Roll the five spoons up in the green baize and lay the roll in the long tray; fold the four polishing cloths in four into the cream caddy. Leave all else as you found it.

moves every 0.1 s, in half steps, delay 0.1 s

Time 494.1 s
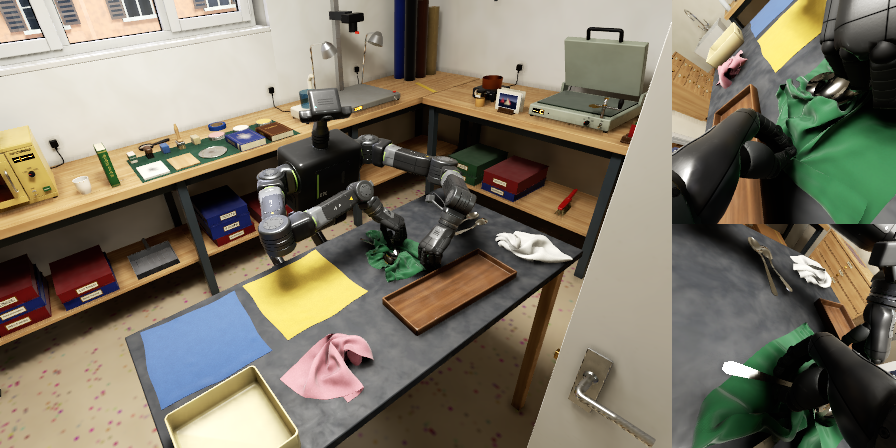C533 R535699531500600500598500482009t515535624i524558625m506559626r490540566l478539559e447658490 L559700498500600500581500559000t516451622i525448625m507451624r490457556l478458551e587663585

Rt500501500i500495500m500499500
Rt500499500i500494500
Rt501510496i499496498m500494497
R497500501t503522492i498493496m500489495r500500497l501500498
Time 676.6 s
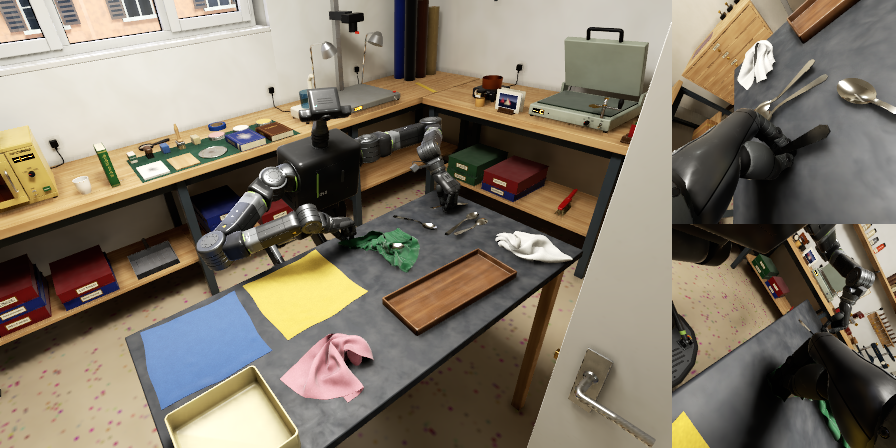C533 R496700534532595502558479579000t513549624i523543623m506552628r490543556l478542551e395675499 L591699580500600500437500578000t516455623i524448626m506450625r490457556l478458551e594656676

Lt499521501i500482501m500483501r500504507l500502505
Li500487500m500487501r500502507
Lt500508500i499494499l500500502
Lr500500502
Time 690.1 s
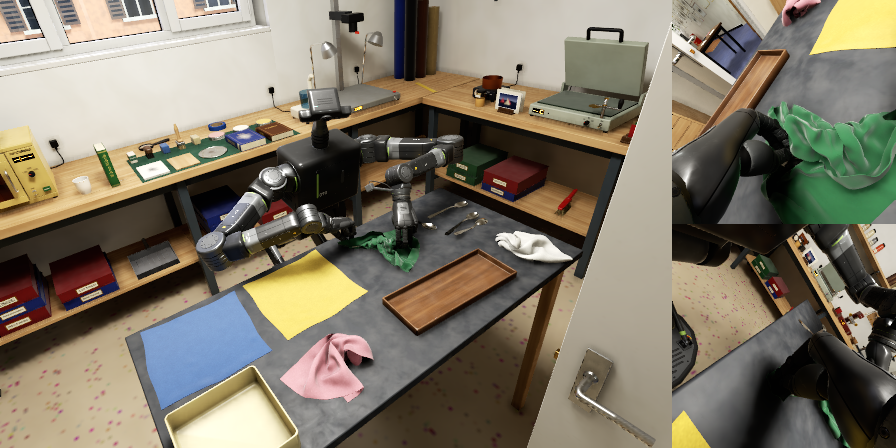C533 R496700534532595502558479579000t514549624i523543623m506552628r490543556l478542551e395675499 L541696526500600501496499600000t516448623i524436625m506436624r490457556l478458551e597650604

L508486501499504502500
L506486500499504502500
L506490500
hold
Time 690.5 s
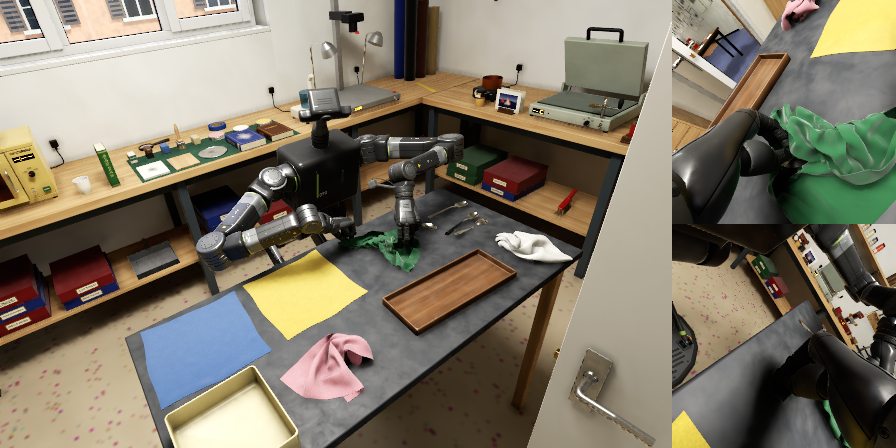C533 R496700534532595502558479579000t514549624i523543623m506552628r490543556l478542551e395675499 L542693526500600500499500600000t516448623i524436625m506437624r490457556l478458551e598650606

L502496501
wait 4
L501498503500502500500t501483492i499509498m500507497
L504498501t502481491i499510497m500508496
L508498501
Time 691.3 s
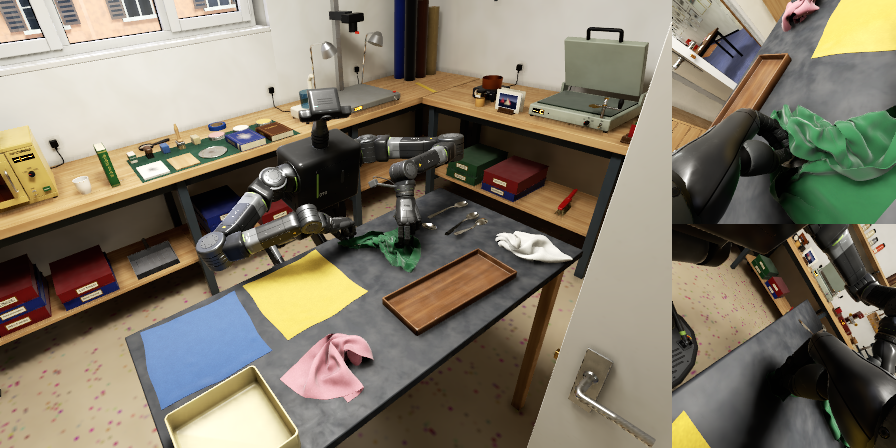C533 R496700534532595502558479579000t514549624i523543623m506552628r490543556l478542551e395675499 L543693526500600500499500600000t516448623i524436625m506437624r490457556l478458551e598650606

L511498500500502500500m500509497
L515498499t502479490i498512496m500510496
L518498498498502499500
L520498499498502499500
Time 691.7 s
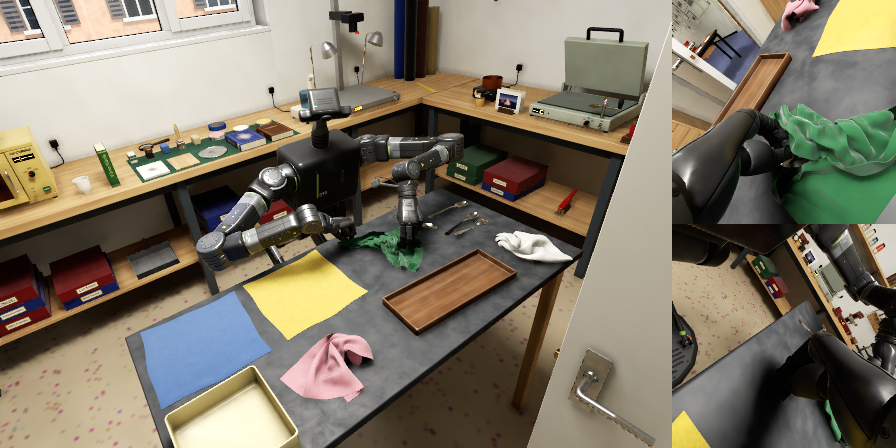C533 R496700534532595502558479579000t514549624i523543623m506552628r490543556l478542551e395675499 L545693525500600501501499600000t516448623i524436625m506437624r490457556l478458551e599650608

L520498499
L520498499500502500500
L517498500
L513498500500502500500
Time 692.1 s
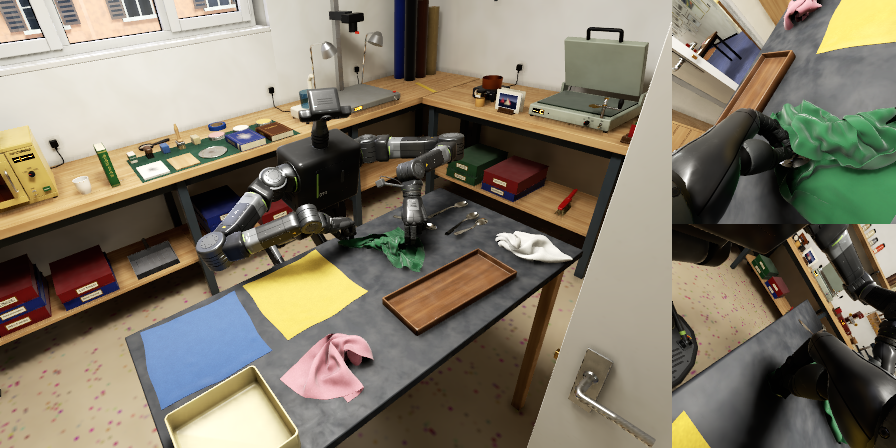C533 R496700534532595502558479579000t514549624i523543623m506552628r490543556l478542551e395675499 L549693525500600500502500600000t517448623i524436625m507437624r490457556l478458551e600651611

L506498500
L504498500
hold
hold
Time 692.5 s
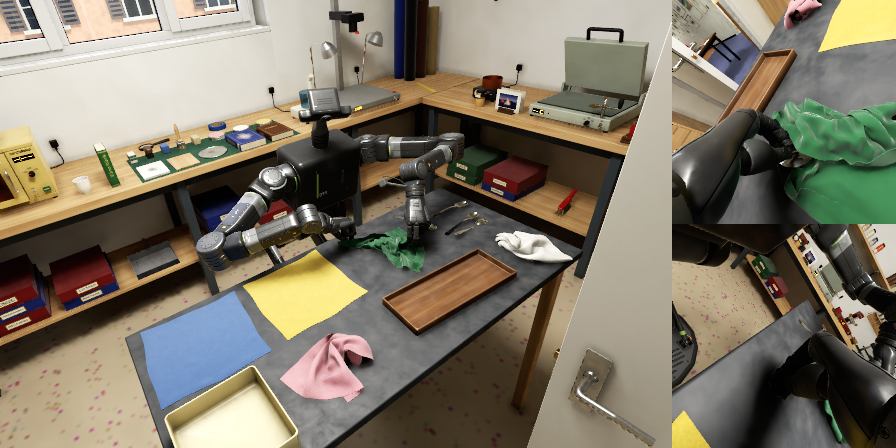C533 R496700534532595502558479579000t514549624i523543623m506552628r490543556l478542551e395675499 L550693525500600500503500600000t517448623i524436625m507437624r490457556l478458551e600651611

hold
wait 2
L499498502
L502498501
L508498501
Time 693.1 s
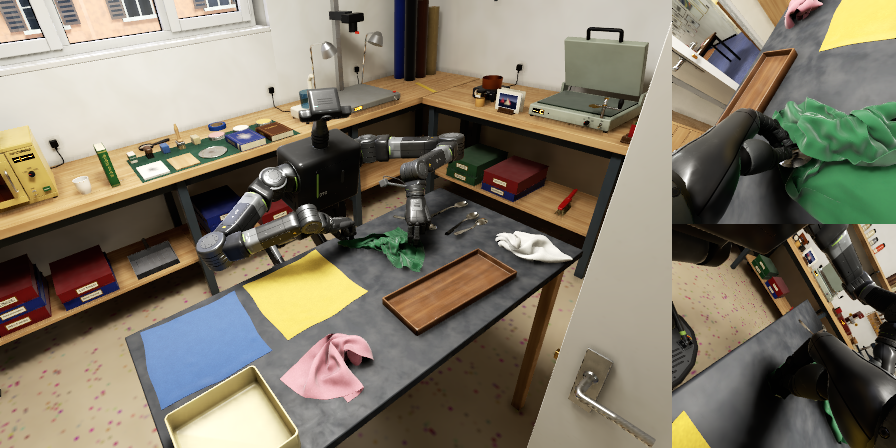C533 R496700534532595502558479579000t514549624i523543623m506552628r490543556l478542551e395675499 L550693525500600500503500600000t517448623i524436625m507437624r490457556l478458551e600651611

L513498500
L515498499
L518498498e503496510
L522498500e501492509
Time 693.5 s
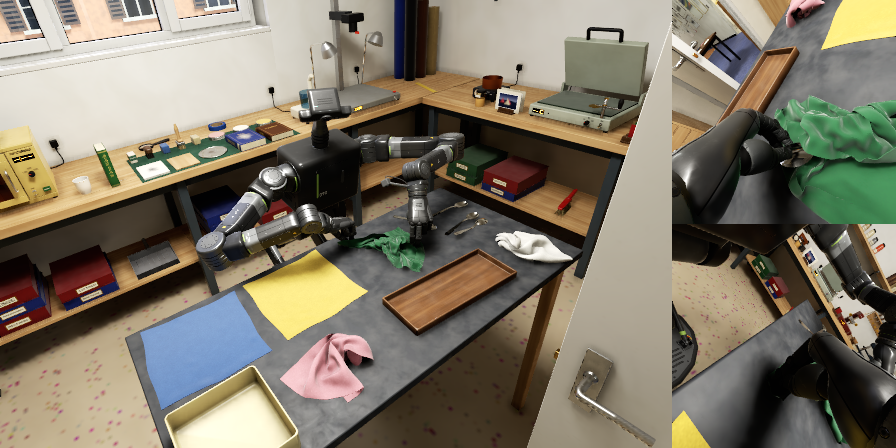C533 R496700534532595502558479579000t514549624i523543623m506552628r490543556l478542551e395675499 L553693524500600500503500600000t517448623i524436625m507437624r490457556l478458551e601651613

L522498500e501494509
L519498501e502502507
L517498500
L511498500
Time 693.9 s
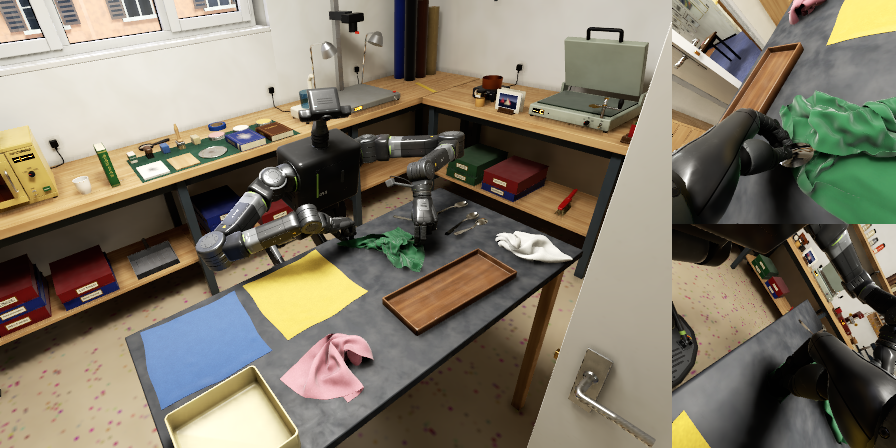C533 R496700534532595502558479579000t514549624i523543623m506552628r490543556l478542551e395675499 L556693524500600500503500600000t517448623i524436625m507437624r490457556l478458551e601651614

L507496498
hold
hold
hold
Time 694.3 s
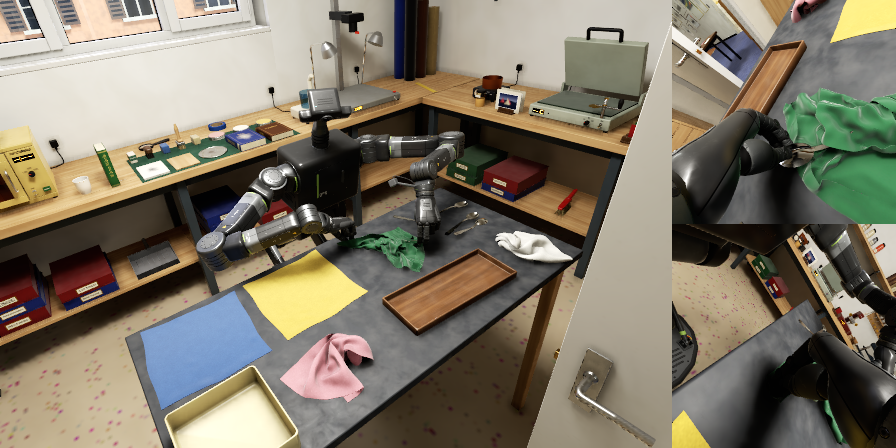C533 R496700534532595502558479579000t514549624i523543623m506552628r490543556l478542551e395676499 L558693524500600500503500600000t517448623i524436625m507437624r490457556l478458551e601651615

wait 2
L501498503
L504498501
L508498501
L515498501500498500500
L518496503
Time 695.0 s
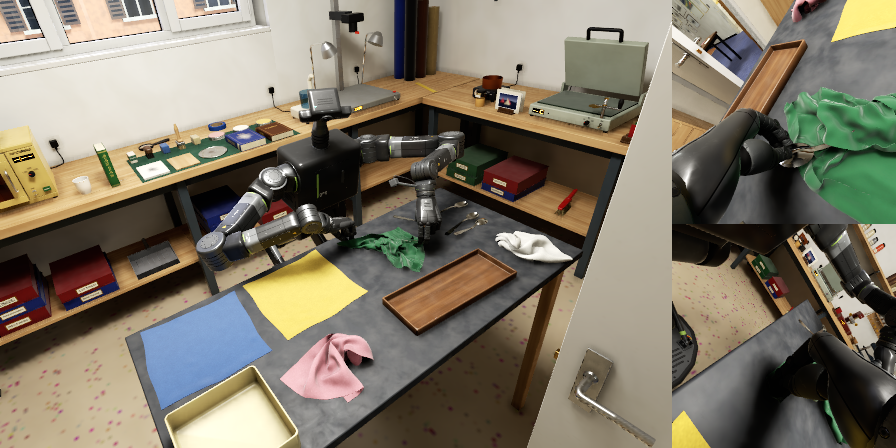C533 R496700534532595502558479579000t514549624i523543623m506552628r490543556l478542551e395676499 L559693524500600500503500600000t517448623i524436625m507437624r490457556l478458551e601651615

L521496501500498500500
L523496502500496500500
L523498500
L521498501
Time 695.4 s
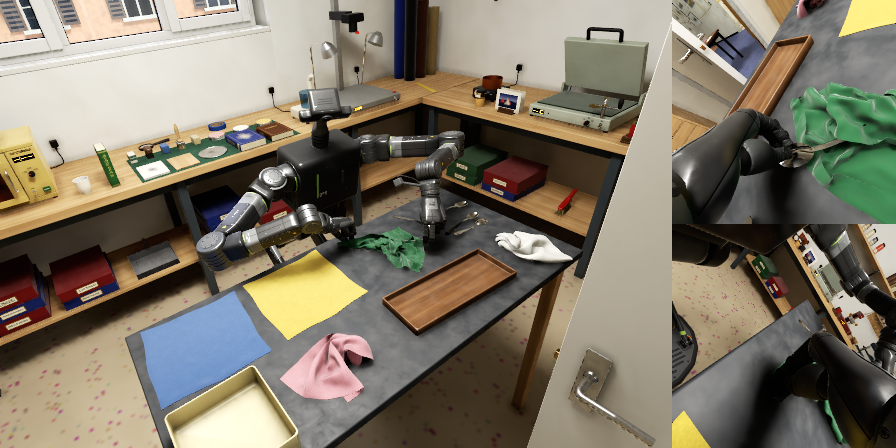C533 R496700534532595502558479579000t514549624i523543623m506552628r490543556l478542551e395676499 L563693524500600500501500600000t517448623i524436625m507437624r490457556l478458551e602651617

L516498502500498500500
L512496502
L508496501
hold
